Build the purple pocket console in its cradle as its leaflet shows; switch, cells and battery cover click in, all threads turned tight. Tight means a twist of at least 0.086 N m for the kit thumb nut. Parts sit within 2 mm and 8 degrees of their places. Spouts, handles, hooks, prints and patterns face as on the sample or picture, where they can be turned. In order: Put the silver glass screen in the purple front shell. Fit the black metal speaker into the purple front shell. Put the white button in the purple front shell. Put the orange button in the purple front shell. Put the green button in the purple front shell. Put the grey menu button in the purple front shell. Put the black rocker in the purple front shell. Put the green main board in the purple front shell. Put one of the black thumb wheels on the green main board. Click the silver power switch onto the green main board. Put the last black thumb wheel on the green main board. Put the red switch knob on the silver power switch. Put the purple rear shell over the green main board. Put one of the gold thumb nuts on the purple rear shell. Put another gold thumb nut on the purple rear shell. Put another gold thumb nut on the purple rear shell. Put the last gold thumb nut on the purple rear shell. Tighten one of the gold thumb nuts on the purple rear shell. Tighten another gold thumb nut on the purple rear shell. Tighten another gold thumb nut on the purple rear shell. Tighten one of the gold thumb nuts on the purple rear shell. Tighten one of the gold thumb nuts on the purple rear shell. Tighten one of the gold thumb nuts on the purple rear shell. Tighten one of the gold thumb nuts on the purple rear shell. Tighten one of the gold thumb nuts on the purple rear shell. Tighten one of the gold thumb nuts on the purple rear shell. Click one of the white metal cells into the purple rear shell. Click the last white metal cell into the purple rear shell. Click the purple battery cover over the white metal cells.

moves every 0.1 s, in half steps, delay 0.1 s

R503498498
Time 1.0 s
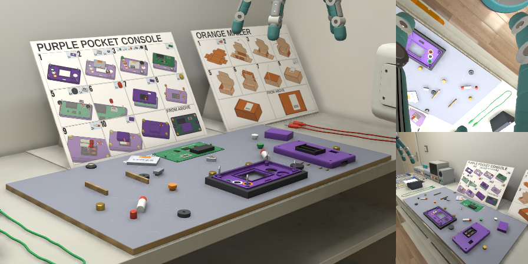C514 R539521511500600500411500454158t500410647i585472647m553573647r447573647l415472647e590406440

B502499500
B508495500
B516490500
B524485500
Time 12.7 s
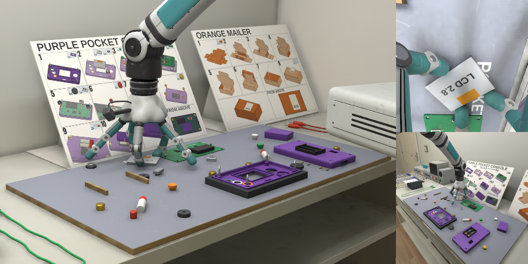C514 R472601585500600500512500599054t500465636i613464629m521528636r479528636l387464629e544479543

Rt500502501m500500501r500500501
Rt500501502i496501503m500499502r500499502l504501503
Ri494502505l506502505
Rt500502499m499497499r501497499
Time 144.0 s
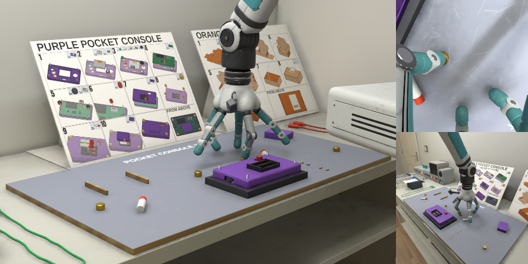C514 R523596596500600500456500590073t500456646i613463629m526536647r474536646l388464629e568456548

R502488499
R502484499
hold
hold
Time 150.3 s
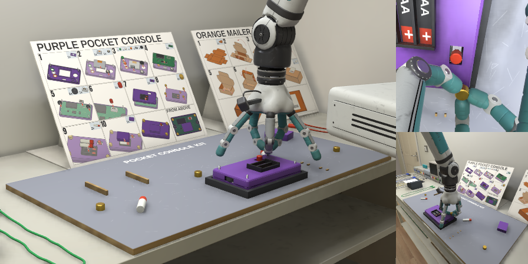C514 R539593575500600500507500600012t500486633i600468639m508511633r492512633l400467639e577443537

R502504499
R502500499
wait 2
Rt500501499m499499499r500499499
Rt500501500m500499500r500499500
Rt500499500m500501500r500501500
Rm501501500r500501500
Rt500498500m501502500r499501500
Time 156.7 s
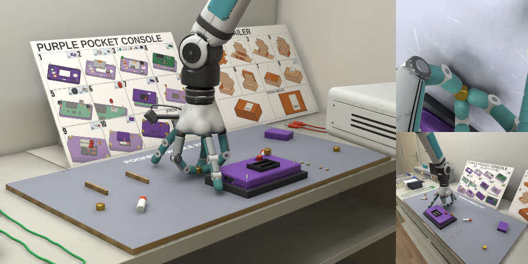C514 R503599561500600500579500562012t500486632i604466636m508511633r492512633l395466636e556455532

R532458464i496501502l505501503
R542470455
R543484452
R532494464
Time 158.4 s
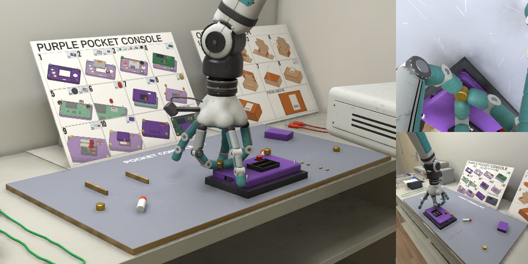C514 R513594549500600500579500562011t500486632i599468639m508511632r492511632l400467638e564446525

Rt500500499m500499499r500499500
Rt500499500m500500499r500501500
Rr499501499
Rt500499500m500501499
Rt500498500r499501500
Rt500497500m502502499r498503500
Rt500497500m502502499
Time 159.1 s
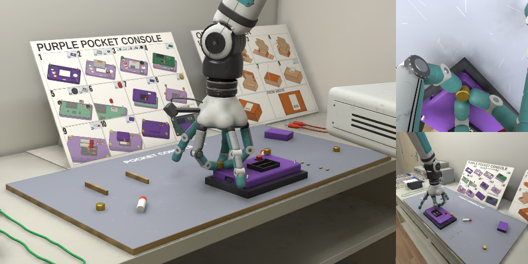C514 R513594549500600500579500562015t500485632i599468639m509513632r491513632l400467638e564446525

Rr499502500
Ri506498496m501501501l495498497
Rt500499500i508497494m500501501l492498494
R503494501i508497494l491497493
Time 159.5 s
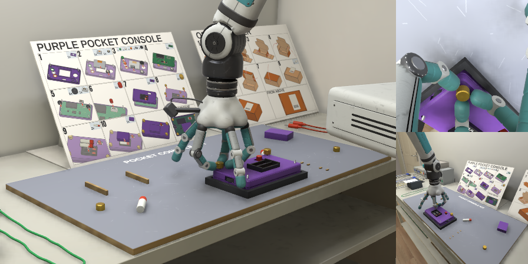C514 R513594549500600500579500562020t500482632i599468639m511514631r489515632l399467638e564446525

R503486501i507498495l493498494
R503478498l495498496
R503478498i504499497l497499497
R502482499i503499497
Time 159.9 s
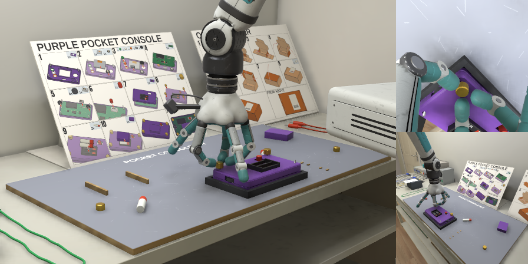C514 R513592549500600500579500562021t500481632i610464632m511515632r489515632l389464631e565445524

Ri502499498
hold
R503496501l498500498
hold
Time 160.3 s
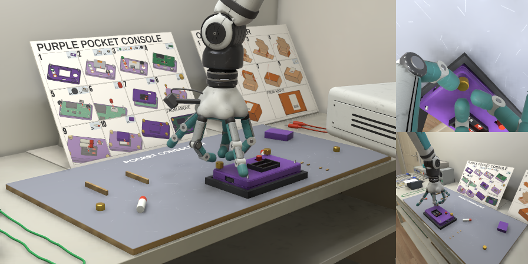C514 R513589549500600500579500562021t500481632i612464629m511515632r489515632l391464633e567444523

Rl495499496
R500498496t500498500m501501500r499501500l495498495
R492496491500498500500
R474496481500494500500
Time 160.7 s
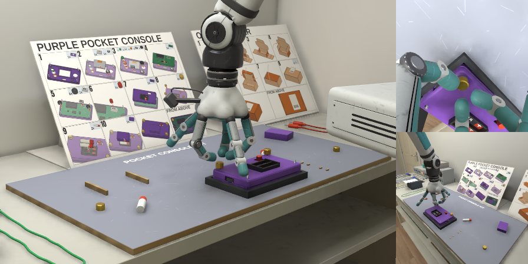C514 R513589549500600500579500562022t500481632i613463629m511515632r489515632l391465633e567444523

R449496464500490500500l496499496
R426498445500488500500l496499496
R409500434500486500500
R402498430500486500500
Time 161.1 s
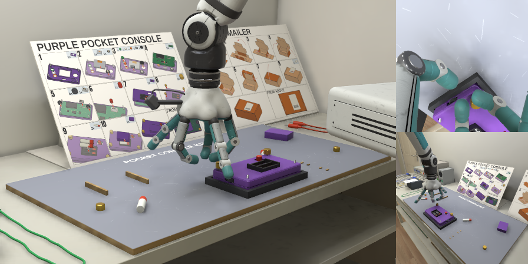C514 R502589541500600500574500567024t500479632i613463629m512516632r488516632l391465632e562446520

R399498429500488500500
R399498429499490503500
R400500428499490503500
R408512432498492501500
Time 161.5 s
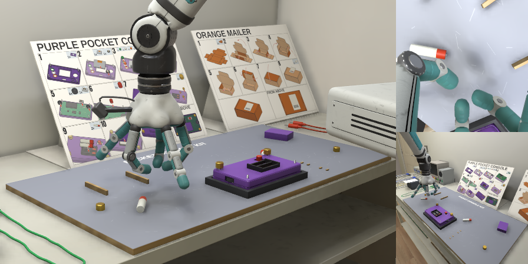C514 R479589526501600500568499574024t500479632i613463629m512516632r488516632l391465632e550454513

R418530441500494500500
R437538457
R465530475499498503500
R486516490
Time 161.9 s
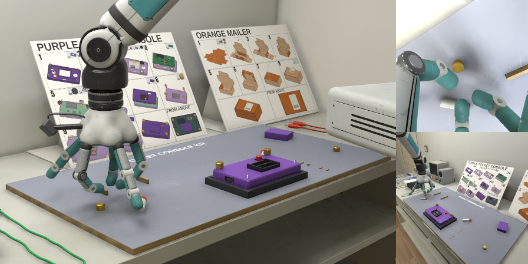C514 R463594514501600501564499577024t500479632i613463629m512516632r488516632l391465632e539467507

hold
hold
hold
R503510498
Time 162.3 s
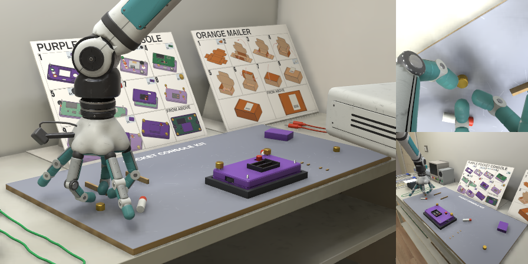C514 R459597512500600500564500577024t500479632i613463629m512516632r488516632l391465632e538469507

R503522498
R502524499
R501518502
R503512501
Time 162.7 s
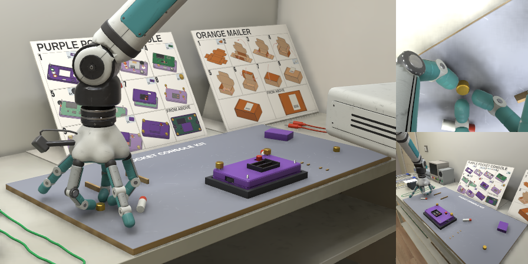C514 R459601512500600500564500577024t500479632i613463629m512516632r488516632l391465632e536471507

hold
hold
Rt500501500m499499500r501499500
Rt500504500m497496500r503496500
hold
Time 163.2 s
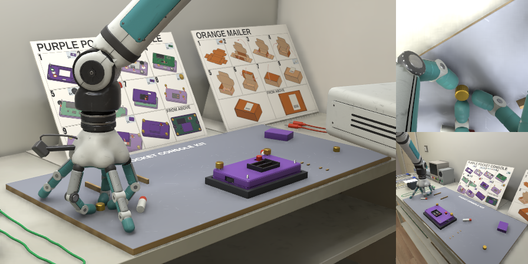C514 R459603512500600500564500577023t500480632i613463629m511516632r489516632l391465632e536472507

Rt500504500r503496500
Rt500504500m497496500r503496500
Rt500504500r503496500
Rt500500501m497496500r501498500
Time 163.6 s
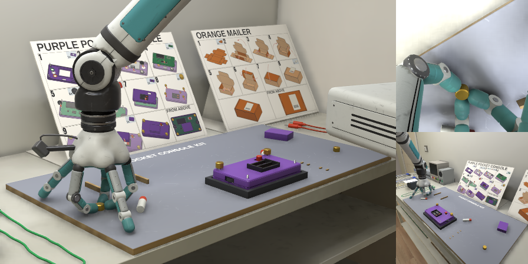C514 R459603512500600500564500577013t500485632i613463629m508512632r492511633l391465632e536472507

Rt500501499i499500501m500499499r501499499l497499497
Rt500502498i495502504m499499498r501499498l500500499
Ri494502505l501500501
R503498498i494502505l502500502
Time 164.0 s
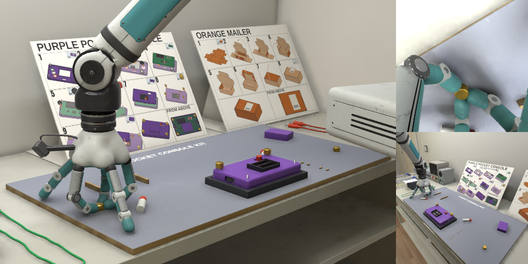C514 R459603512500600500564500577012t500485632i611464630m508511632r492511633l391465633e536472507

R504492500i495502504
R508484502i495502504l502501502
R523466507i495502504
R543450516i495501503
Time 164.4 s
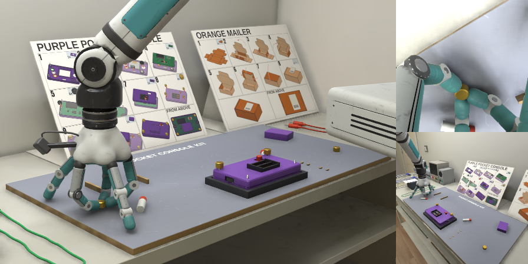C514 R460601512500600500564500577012t500485632i605466635m508511632r492511632l393465634e537471507

R574450527
R599462534
R613478538
R617490540500502500500
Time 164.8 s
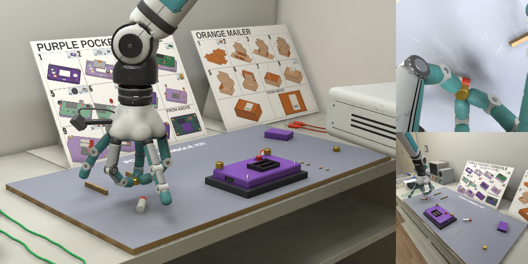C514 R477592519500600500564500577012t500485632i600467639m508511632r492511632l394466635e547457509

R620498541500504500500
R620498541501506497500i500500501l501500501
R618498542501506497500
R615498541502508499500
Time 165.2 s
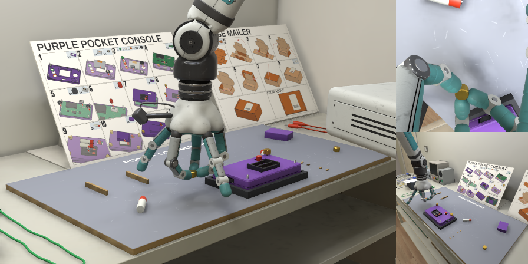C514 R503591527500600500566500575012t500485632i601467639m508511632r492511632l394466636e559446513

R605498536500510500500
R589498529499508498500
R559500519501506497500
R530500510
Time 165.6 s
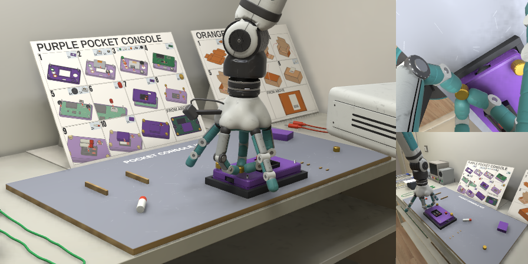C514 R524591535500600499571501571012t500485632i600467639m508511632r492511632l395466636e570440517

R512500504
hold
hold
R502498499
hold
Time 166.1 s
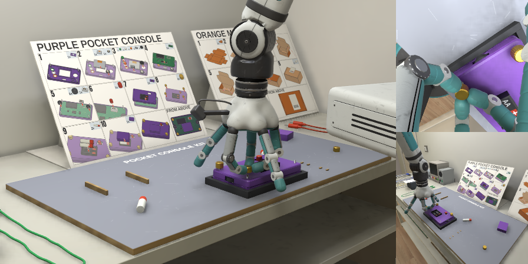C514 R526591536500600500571500570012t500485632i600467639m508511632r492511632l395466636e572439518

R502504499
R502508499
R503510501
R503508501
R502504499
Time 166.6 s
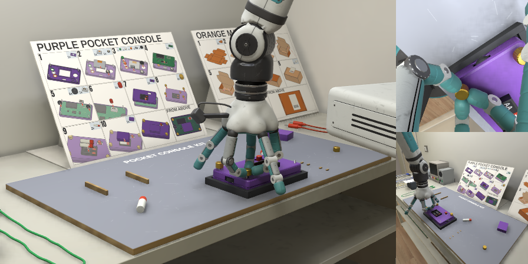C514 R526593536501600500571500570012t500485632i600467639m508511632r492511632l395466636e570440518

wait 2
Rt500501499m499499499r500498499
Rm500499500r500499500
Rt500499500m500501500r500501500
Rr500501500
Rt500499500m501501500r499501500
Rt500498500m501501500r499501500
Rt500497500m502502500r498502500
Rt500498500
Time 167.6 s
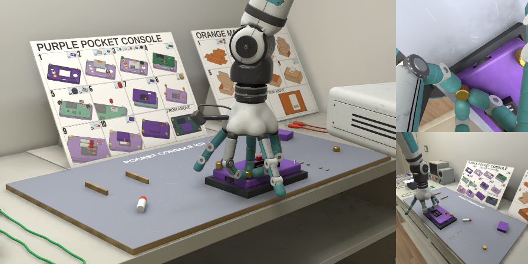C514 R526594536501600500571500570015t500484632i600467639m509513632r491513633l395466636e570441518

Ri504499497m502502500r498502500l498499498
Rt500499500i508498494l495498496
R503498501i510497492l494498495
R503494501i508497493l495498495
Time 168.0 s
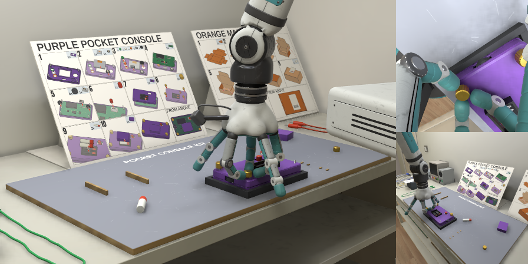C514 R526594536501600500571500570020t500482632i602467638m511514632r490514632l394466636e570441518

R503490501i506498495l496499497
R502484499
R503478498t500500501l497499497
R503480498
